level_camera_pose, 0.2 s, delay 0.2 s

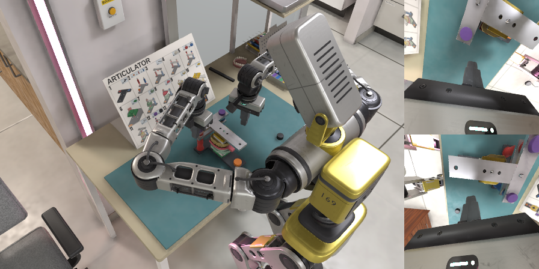R 143 956 853, 0 100 0, -88 0 48, 0. L -27 956 795, 0 100 0, 80 -1 -60, 0. Base. Camera 1138, 0 77 64, 100 1 0
R536739463500600500412500548000 L493739449500600500580499440000 B500500500

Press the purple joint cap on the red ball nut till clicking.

R530741453500600500406501535000 L496740462500600499593500462000
